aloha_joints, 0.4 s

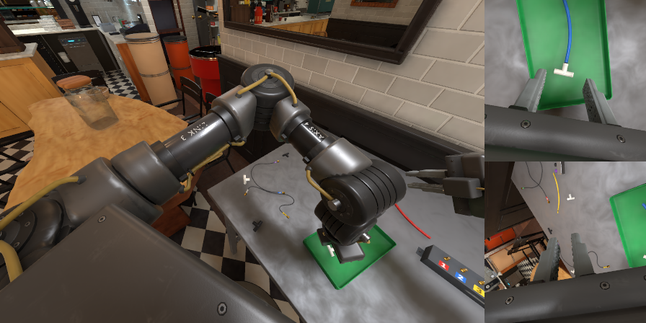R joints 132 52 -122 131 -44 -7 -141, 522 -221 245, 54 40 -74, -57 -48 -67, 18. L joints 100 -13 -99 114 -70 -16 -20, 369 -126 80, 23 -29 -93, -83 -56 -3, 51. Torso joints 739. Base. Camera 121 37 555, 61 32 -72, 47 -89 0
[1.749, -0.221, -1.723, 1.993, -1.221, -0.284, -0.352, 0.46, 2.306, 0.904, -2.123, 2.287, -0.766, -0.128, -2.453, 0.16, 0.739, 0.000, 0.000, 0.000]

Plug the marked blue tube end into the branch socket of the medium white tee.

[1.872, -0.206, -1.697, 2.047, -1.185, -0.190, -0.291, 0.46, 2.306, 0.904, -2.123, 2.287, -0.766, -0.128, -2.453, 0.16, 0.739, 0.000, 0.000, 0.000]
